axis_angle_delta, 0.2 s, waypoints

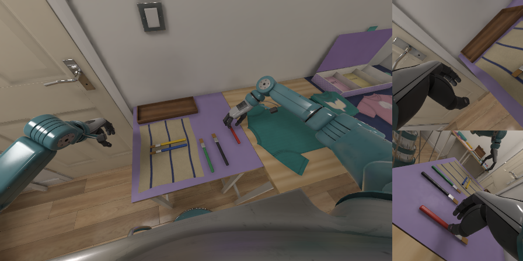R 489 -291 51, 0 0 -100, -3 100 0, 24, tips 15 27 125, 21 66 125, 4 66 125. L 499 261 113, 0 0 -100, -100 2 0, 44, tips 15 -18 124, 21 -77 125, 4 -77 125. Base. Camera 140 -17 569, 56 -13 -82, -23 -97 0

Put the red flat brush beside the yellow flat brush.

right position: -0.1 -0.4 0.0; rotation: -0.32 0.01 0.95 0.9; thumb: 0.0 0.0 0.0; index: 0.0 0.0 0.0; middle: 0.0 0.0 0.0
left position: 0.0 0.0 -0.1; rotation: -0.21 -0.98 -0.02 0.4; gripper: 4.5; thumb: 0.0 0.0 0.0; index: 0.0 0.0 0.0; middle: 0.0 0.0 0.0
base: 0.0 0.0 0.0
